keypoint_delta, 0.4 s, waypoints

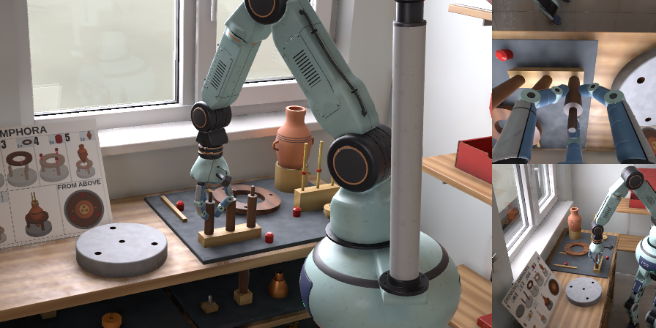R -60 730 1616, 1 100 -1, -100 1 4, 18, tips 0 -18 146, 14 8 146, -15 8 146. Base. Camera 830, 1 35 94, 100 -4 0

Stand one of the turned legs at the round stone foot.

R500489500485500501515500499t500520489i475486483m524486483 B500500500
